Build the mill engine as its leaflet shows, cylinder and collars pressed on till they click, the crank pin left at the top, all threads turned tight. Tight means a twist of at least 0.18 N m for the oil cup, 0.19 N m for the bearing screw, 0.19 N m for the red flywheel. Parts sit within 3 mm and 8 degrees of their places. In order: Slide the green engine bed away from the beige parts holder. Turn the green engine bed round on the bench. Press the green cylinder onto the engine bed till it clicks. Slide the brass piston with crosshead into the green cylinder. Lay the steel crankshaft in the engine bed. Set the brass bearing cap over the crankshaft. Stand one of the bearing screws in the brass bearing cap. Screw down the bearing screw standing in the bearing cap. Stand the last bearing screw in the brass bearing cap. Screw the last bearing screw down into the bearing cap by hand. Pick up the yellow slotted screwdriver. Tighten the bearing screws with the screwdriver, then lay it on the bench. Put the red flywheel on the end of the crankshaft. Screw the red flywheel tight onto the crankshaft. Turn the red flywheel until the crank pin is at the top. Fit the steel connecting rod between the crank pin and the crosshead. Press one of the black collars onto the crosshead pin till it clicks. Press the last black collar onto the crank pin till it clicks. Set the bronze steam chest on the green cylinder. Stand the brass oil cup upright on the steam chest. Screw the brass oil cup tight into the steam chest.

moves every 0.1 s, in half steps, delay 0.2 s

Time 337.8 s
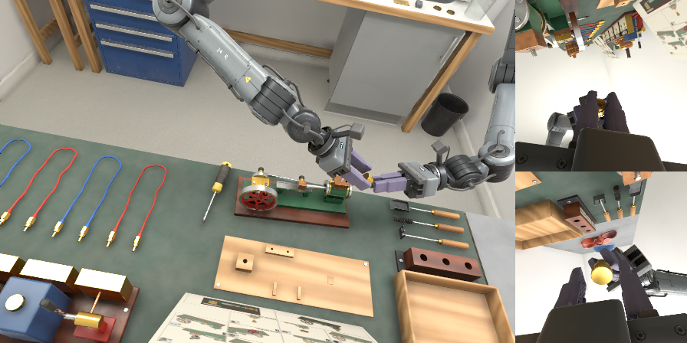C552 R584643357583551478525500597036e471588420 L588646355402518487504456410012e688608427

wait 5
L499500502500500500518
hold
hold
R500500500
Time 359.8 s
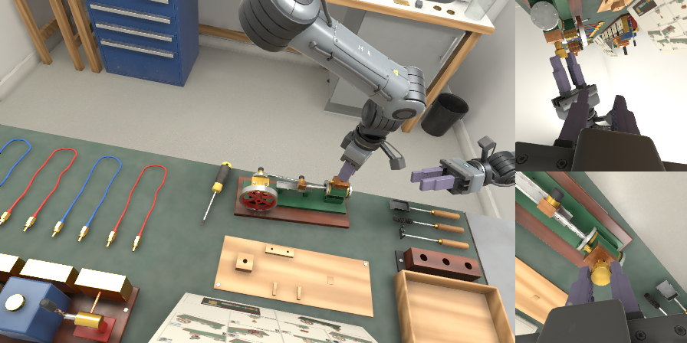C552 R580660372500600500572500569024e515557366 L615643358402518487504456410030e704598432

R500504500500608500500
R500504500500608500500
R500504500500608500500e494516508
R500504500500608500500e501496498
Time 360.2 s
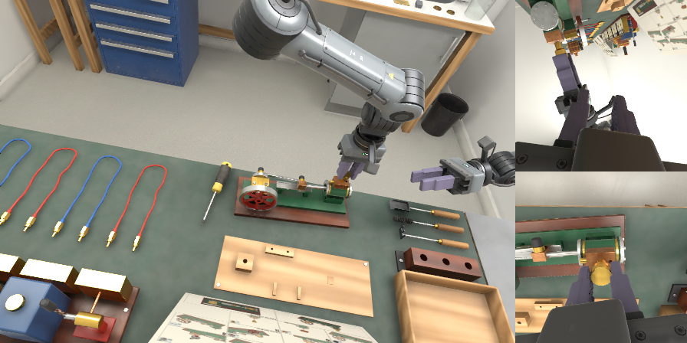C552 R580660372500600500600500496024e513562369 L615643358402518487504456410030e704598432

R500504500500608500500e500502500
R500504500500608500500e499506502
R500504500500608500500e499504502
R500504500500610500500e500500500
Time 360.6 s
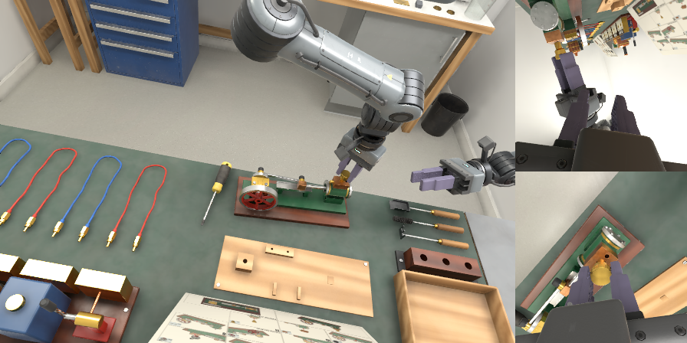C552 R580661372500600500566500425024e512564370 L615643358402518487504456410030e704598432

R500504500500610500500e500504502
R500504500500608500500e500500500
R500504500500608500500e500500500
R500504500500608500500e500500500
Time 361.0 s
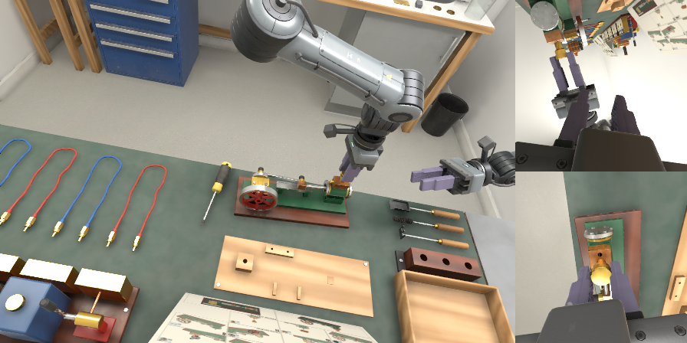C552 R580661372500600500491500400024e512564370 L615643358402518487504456410030e704598432

R500504500500608500500e500504502
R500504500500608500500
R500504500500592500500e494520510
R500504500500552500500
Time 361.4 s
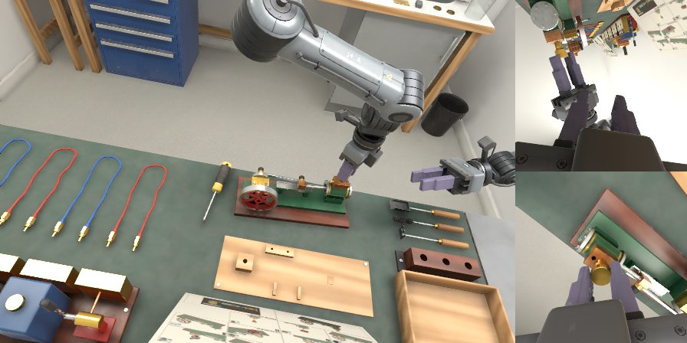C552 R580661372500600500422500437024e512564370 L615643358402518487504456410030e704598432

hold
hold
R500504498500502500512
hold
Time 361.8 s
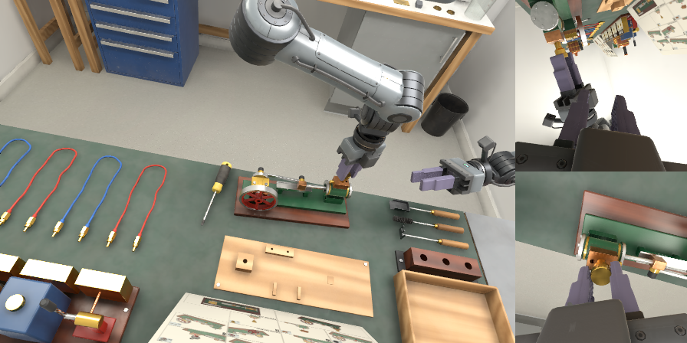C552 R580661372500600500406500465024e511567371 L615643358402518487504456410030e704598432

R500502498
hold
R500500500500498500500
R500500502500462500500
R500500500500416500500
R500500500500394500500e509470486
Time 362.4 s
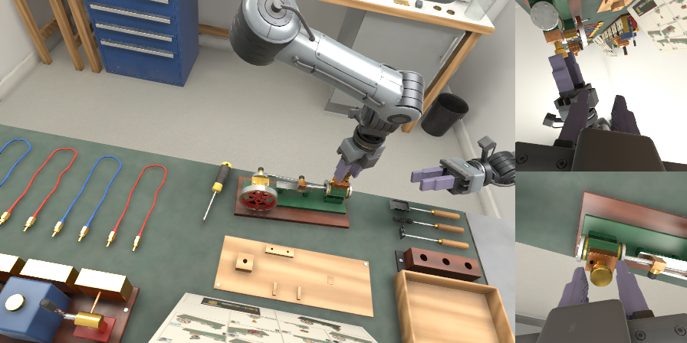C552 R580661372500600500406500465036e511567371 L615643358402518487504456410030e704598432

R502498500500390500500
R500498500500388500500
R500500500500388500500e513464485
R500500500500388500500
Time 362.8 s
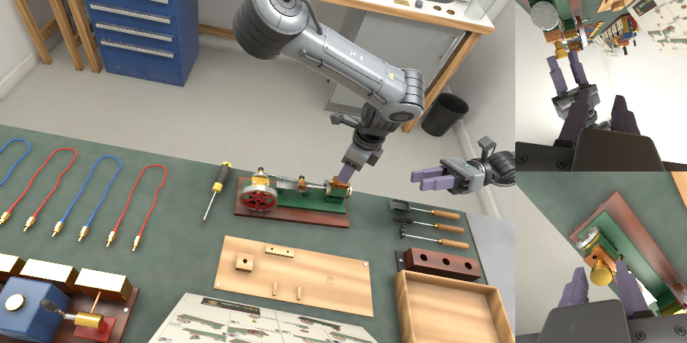C552 R580661372500600500453500412036e513561368 L615643358402518487504456410030e704598432

R502500500500388500500
R500500500500388500500e518464488
R500500500500388500500
R500500500500388500500
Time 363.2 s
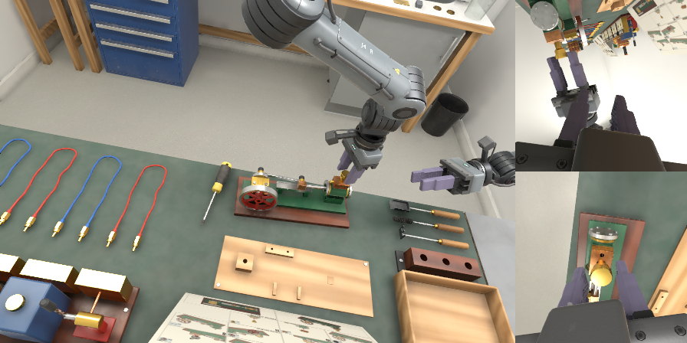C552 R580661372500600500536500407036e517554365 L615643358402518487504456410030e704598432

R500500502502388500500e524462490
R500500500500388500500
R500500498500388500500e517480496
R500500500500388500500e508490498
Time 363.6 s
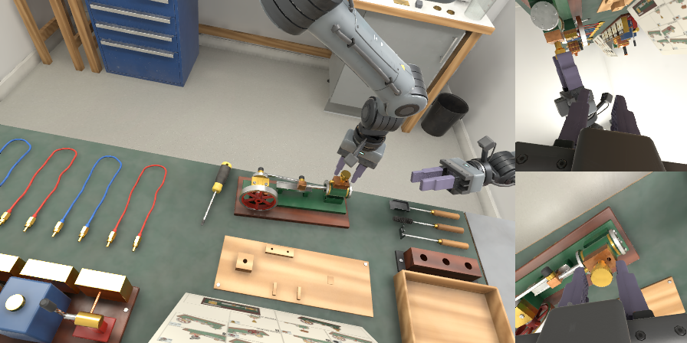C552 R580661372500600500594500465036e522546363 L615643358402518487504456410030e704598432

R500500500500388500500e502498500
R500498500500388500500e496504501
R500500500500388500500e502496500
R500500500500388500500e502496500
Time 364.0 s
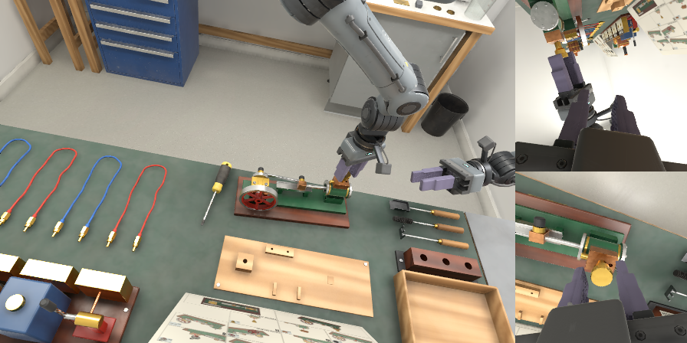C552 R580661372500600500588500548036e525543362 L615643358402518487504456410030e704598432

R500500500500388500500e496504501
R500500500500388500500e502498500
R500500500500388500464e502498500
R500500500500388500500e498502500
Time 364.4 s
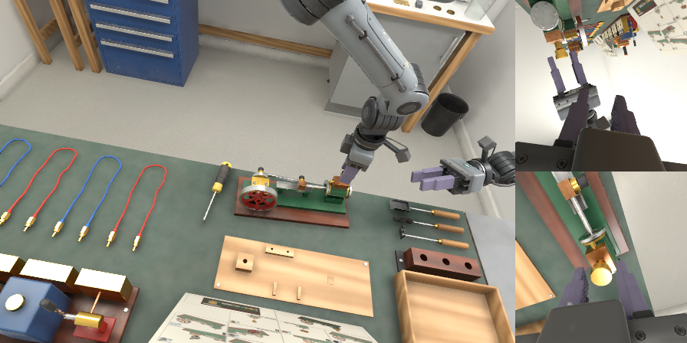C552 R580661372500600500522500598036e524543362 L615643358402518487504456410030e704598432

R500500500502390500500e500500500
R500500500500426500500
R500500498500472500500
R500502500500494500500
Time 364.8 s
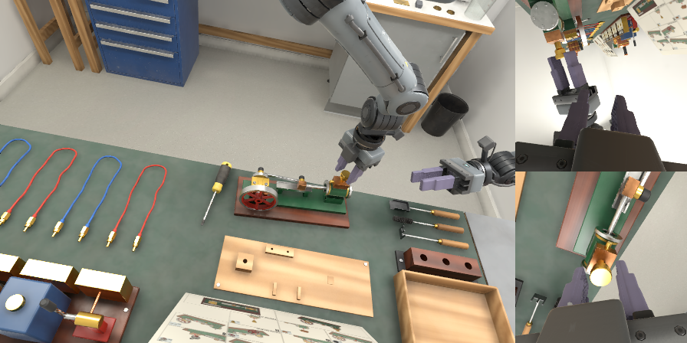C552 R580661372500600500442500581036e525542362 L615643358402518487504456410030e704598432

R500504500500502500500
R500504500500540500500
R500504500500586500500
R500504500500610500500
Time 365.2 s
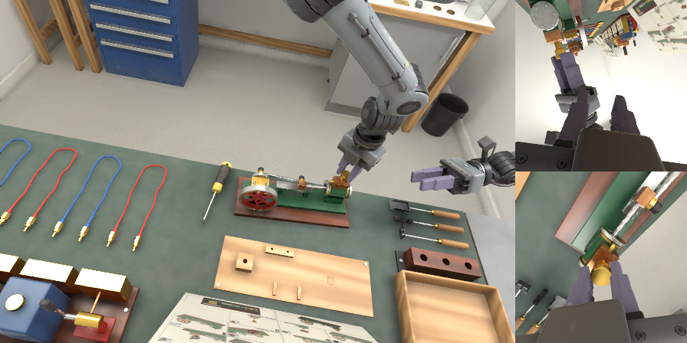C552 R580661372500600500432500573024e525542362 L615643358402518487504456410030e704598432

R500504500500616500500
R500504500500616500500
R500504500500618500500
R500504500500618500500
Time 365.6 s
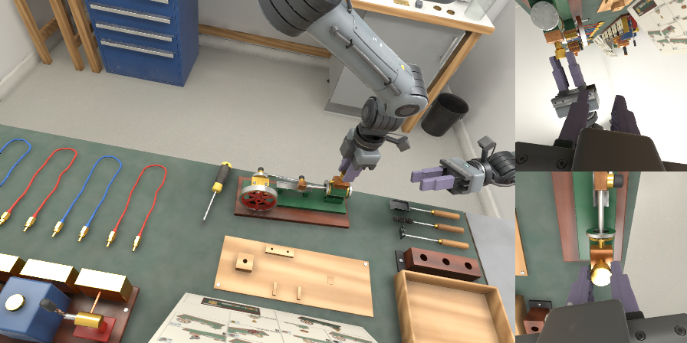C552 R580661372500600500488500599024e520549364 L615643358402518487504456410030e704598432

R500504500500618500500
R500504500500616500500e490526511
R500504500500618500500
R500504500500618500500e489528513
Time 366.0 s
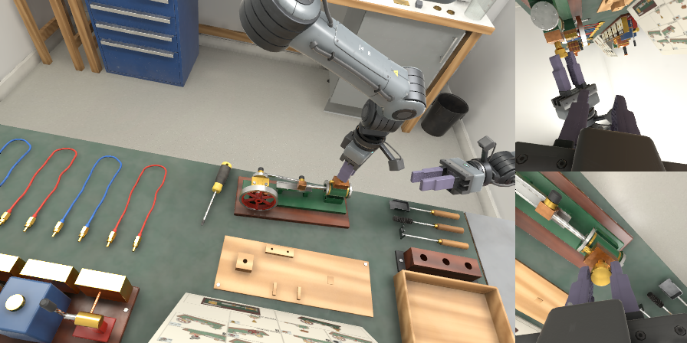C552 R580661372500600500576500565024e515558367 L615643358402518487504456410030e704598432

R500504500500616500500
R500504500500616500500e491528513
R500504500500618500500e497512505
R500504500500618500500e500500500
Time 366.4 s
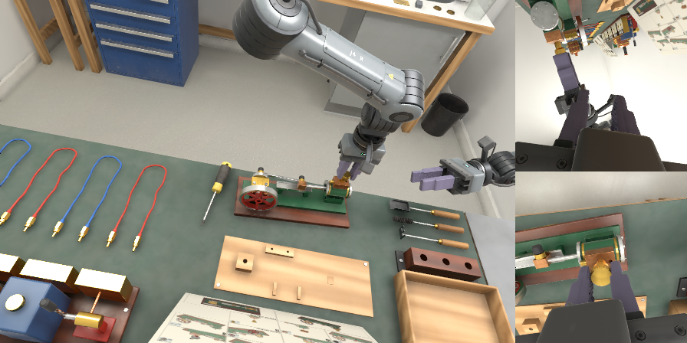C552 R580661372500600500599500484024e512563369 L615643358402518487504456410030e704598432

R500504500500618500500e500502502
R500504500500618500500e500504502
R500504500500618500500e500506502
R500504500500618500500e500504502
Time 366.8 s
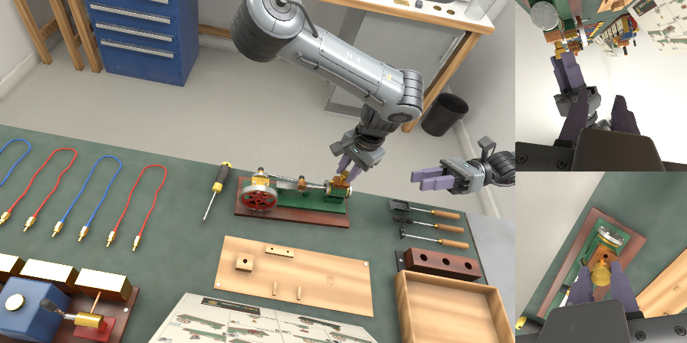C552 R580661372500600500551500414024e512564370 L615643358402518487504456410030e704598432

R500504500500618500500e502498500
R500504500500618500500e500504502
R500504500500620500500e500502500
R498504500500620500500e499506502
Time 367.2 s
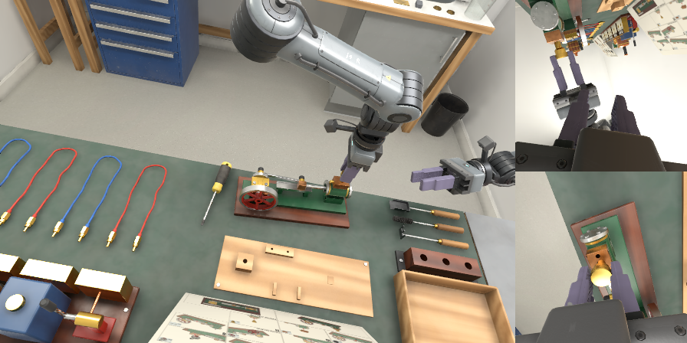C552 R580661372500600500468500405025e512564370 L615643358402518487504456410030e704598432

R498502500500616500500
R500502500500580500500
R500502500500534500500
hold
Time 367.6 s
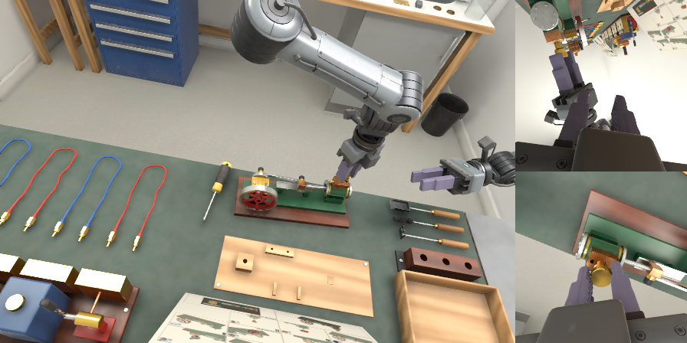C552 R580661372500600499407500463025e511566371 L615643358402518487504456410030e704598432

hold
R500502500502502500516
hold
R500502500500502500500
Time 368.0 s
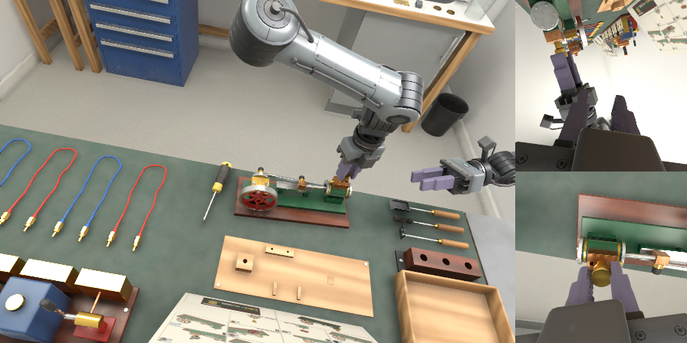C552 R580661372500600499403500476024e511568372 L615643358402518487504456410030e704598432

hold
hold
hold
hold
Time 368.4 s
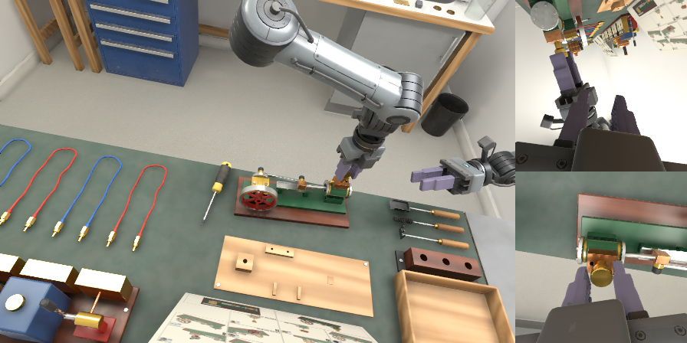C552 R580661372500600500403500477037e511568372 L615643358402518487504456410030e704598432

hold
R500492500 L500498500500500500540
R500482500500498500540e500482492 L500494500500500500540
R500472500500486500540e502464483 L500488500500500500540
R500466500500470500540e505450478 L500484500500500500540
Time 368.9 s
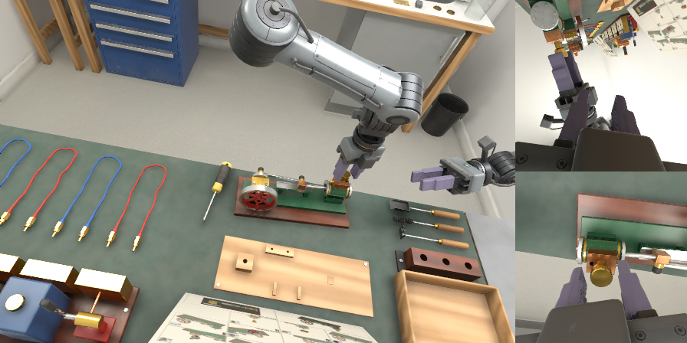C552 R580661372500600500403500478040e511568372 L615642358402518487504456410030e704598432

R498468500500448500540e504450481 L500486500500500500538
R497470503500426500540 L500490500
R497474505500414500540 L500496500
R497478503500410500540
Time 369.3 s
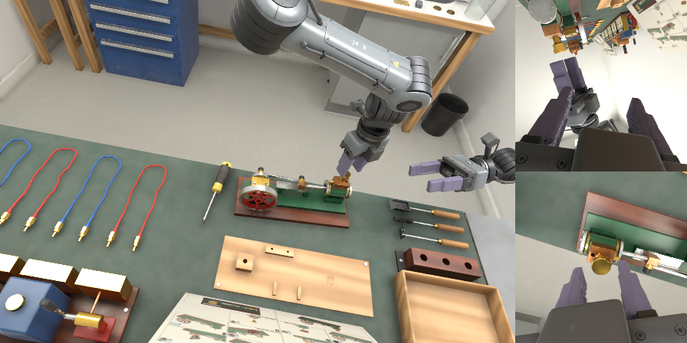C552 R580654372500600500410500456040e512558368 L615639358402518487504456410076e705598433

R495478505500410502540
R493476506500408500536e504460491
R493478506500408500500e502458491
R493478504500406500500e502462493
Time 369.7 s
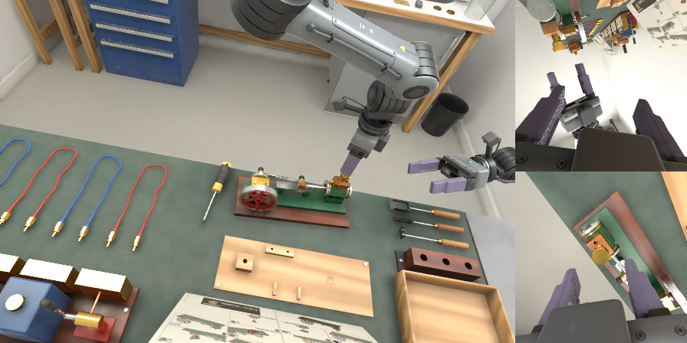C552 R579649373500600500457500410063e512551366 L615639358402518487504456410085e705597433

R493478506500406500500e503466495
R493480506500408500500e501466496
R493480506500408500500e501462496
R493480506500408500500e498474499
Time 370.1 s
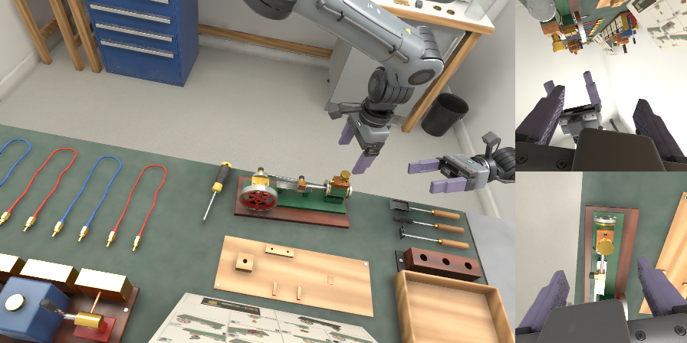C552 R577644374500600500527500404085e512542364 L615639358402518487504456410085e705597433

R491482506500408502500e496480499
R491484506500410502500e498476499
R493482504500408500500e501466498
R493484506500406500500
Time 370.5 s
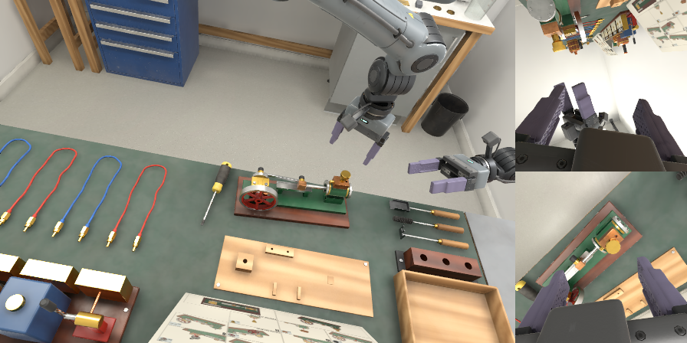C552 R575640376500600500583500444085e512536363 L615639358402518487504456410085e705598433

R493486506500408500500
R493486506500408500500
R493490504500408500500
R495492505502408500500e506470501
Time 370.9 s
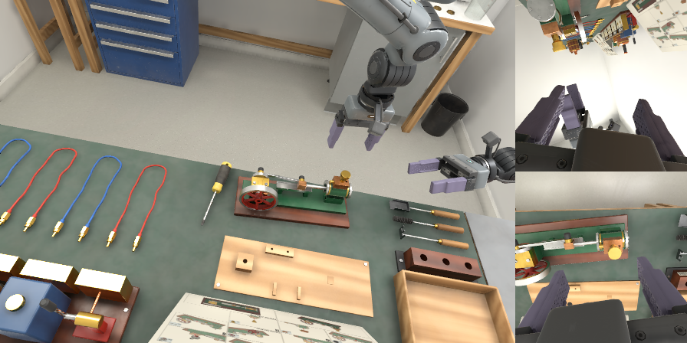C552 R574636377500600500599500511085e512529363 L615639358402518487504456410085e705598433

R495494505500408500500e513470501
R495496503500408500500
R497500503500410500500
R497504503500418500500
